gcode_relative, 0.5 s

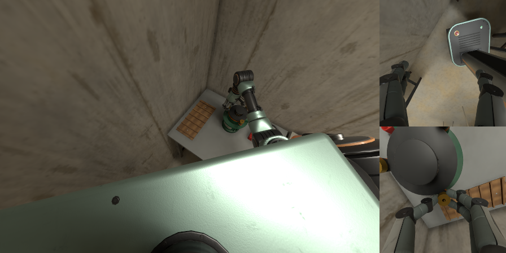R 508 -368 192, 1 0 -100, -37 93 0, 14, tips 0 -16 145, 12 15 146, -12 16 146. L 70 275 53, 0 0 -100, -27 -96 0, 126, tips 0 75 146, 12 -74 147, -12 -74 147. Base. Camera 112 -15 867, 42 -10 -90, -23 -97 0

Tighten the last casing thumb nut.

T1 G91 G1 X-2.3 Y1.0 Z0.2 A-0.1 B0.2 C-59.4 S0.5
